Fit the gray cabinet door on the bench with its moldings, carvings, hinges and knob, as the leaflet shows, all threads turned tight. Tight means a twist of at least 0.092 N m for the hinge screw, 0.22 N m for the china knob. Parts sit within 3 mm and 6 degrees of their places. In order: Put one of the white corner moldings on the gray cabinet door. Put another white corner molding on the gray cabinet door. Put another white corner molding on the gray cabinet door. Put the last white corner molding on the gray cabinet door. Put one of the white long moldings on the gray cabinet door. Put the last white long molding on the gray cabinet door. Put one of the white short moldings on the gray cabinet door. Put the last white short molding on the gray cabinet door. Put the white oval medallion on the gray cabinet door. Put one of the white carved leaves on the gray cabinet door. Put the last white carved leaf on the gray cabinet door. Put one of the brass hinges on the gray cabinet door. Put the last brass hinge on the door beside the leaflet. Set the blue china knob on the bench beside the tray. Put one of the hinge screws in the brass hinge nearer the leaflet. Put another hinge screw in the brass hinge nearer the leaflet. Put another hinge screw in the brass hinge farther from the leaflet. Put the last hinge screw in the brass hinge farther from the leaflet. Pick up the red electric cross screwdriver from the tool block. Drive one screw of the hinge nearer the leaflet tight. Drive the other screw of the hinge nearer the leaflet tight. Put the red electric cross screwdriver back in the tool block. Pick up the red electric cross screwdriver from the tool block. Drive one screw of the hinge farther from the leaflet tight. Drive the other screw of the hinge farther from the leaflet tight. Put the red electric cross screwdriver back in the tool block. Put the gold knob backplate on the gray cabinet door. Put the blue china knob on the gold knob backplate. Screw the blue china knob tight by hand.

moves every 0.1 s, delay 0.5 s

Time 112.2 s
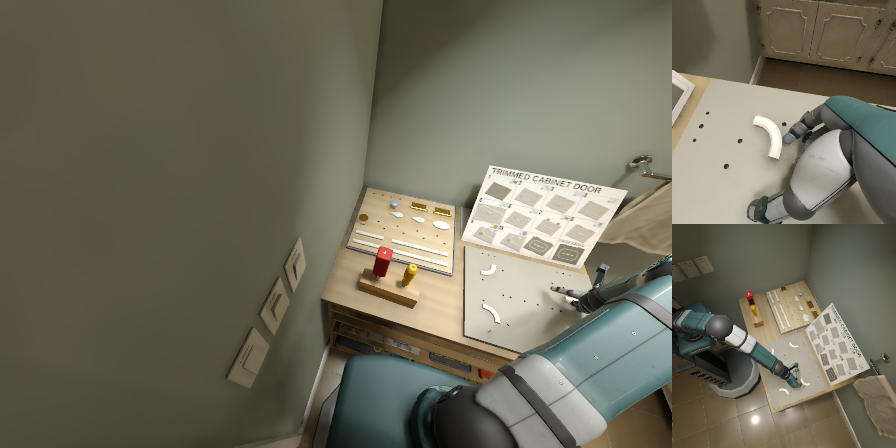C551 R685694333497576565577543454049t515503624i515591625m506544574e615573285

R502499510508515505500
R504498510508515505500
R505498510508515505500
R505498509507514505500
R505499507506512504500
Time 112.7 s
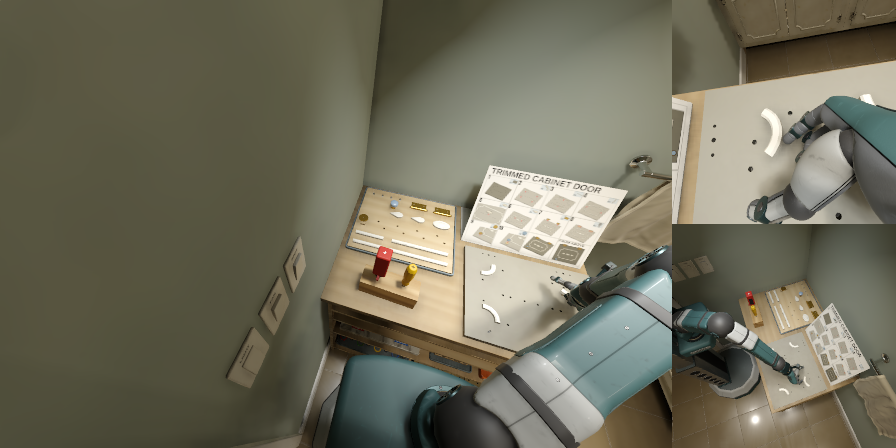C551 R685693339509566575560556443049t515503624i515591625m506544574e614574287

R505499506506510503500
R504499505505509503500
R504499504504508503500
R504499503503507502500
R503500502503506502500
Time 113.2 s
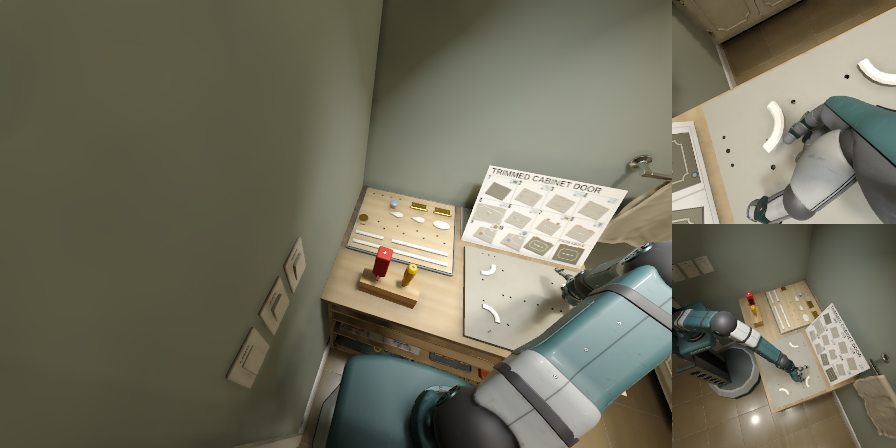C551 R687691344525555579536571439049t515503624i515591625m506544574e613576290

R502499501
hold
R500497499
R499494499i500499501
R499486499
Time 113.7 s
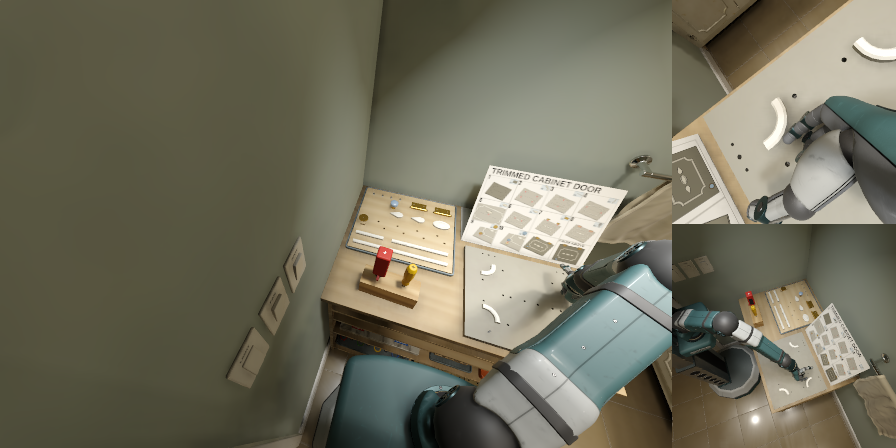C551 R690691347534551579524577440049t515503624i515591625m506544574e613577291

R499481499
R499486499
R499495500
hold
hold
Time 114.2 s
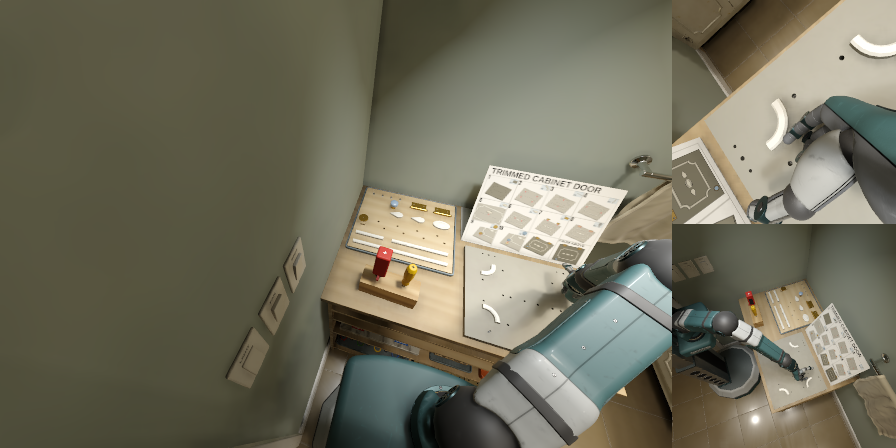C551 R690690347536550579522578441049t515503624i515591625m506544574e613576291

R492499503499496499500t500502499i500498497
R483498505497491497500t501508493i500490484
R472498507495485495500t501512484i501489482
R464499509493479494500t500510484i501491486
R460500511491475492500t500509489i501491495
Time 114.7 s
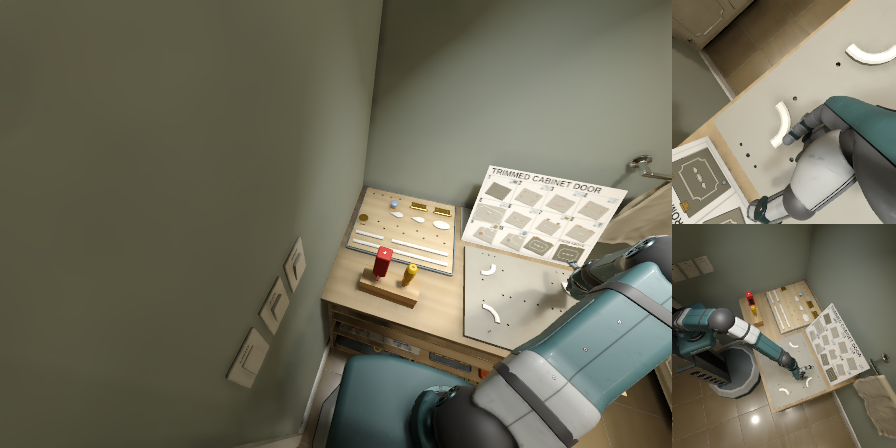C551 R690685346536550579522578441049t515503624i515590626m506544574e611572290

R458501512490472491500t500510495i501490499
R459502512490472490500t501506499i501495500
R459502512490471490500t501508500i501495500
R460503512490471490500t500501499i501495498m500500499
R460503513490471490500t500499500i500497500m500500501
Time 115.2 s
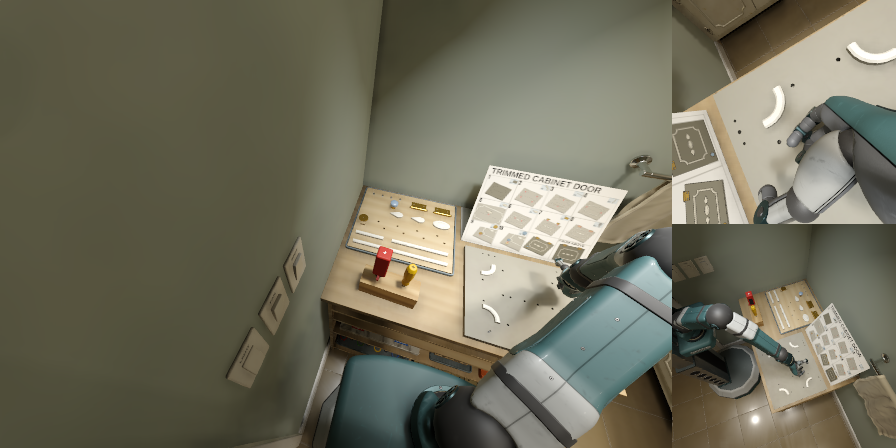C551 R679684349523554581539571442030t516515611i516577608m506544574e607568291

R460503513491471489500t501501500
R461503513491472489500t501503500m500500501
R461503513491472489500t500503499i500496499m500500499
R461504514491471489500t500510496i502490495m500500497
R461504513492471489500t500501500i500501500m500501500
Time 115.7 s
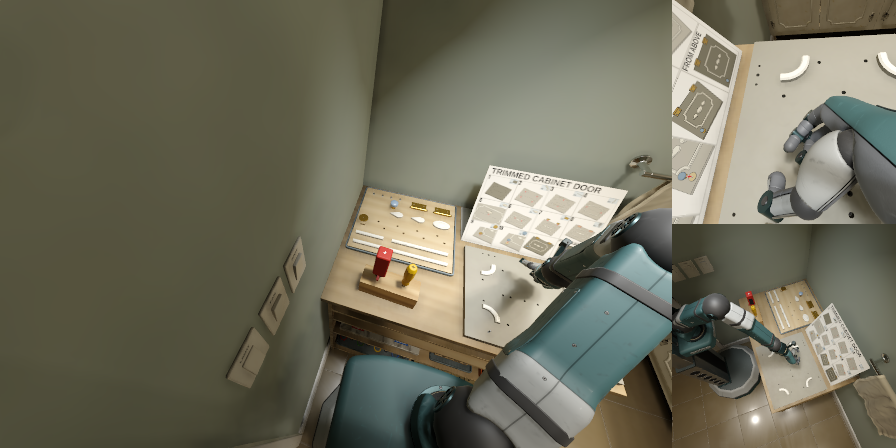C551 R657685354493567574576552460014t517526606i518567607m506544574e600563294

R461504513492472489500m500500501
R460504513493472488500t500496502
R460505513493471488500
R459505513493471488500
R459505513494471488500
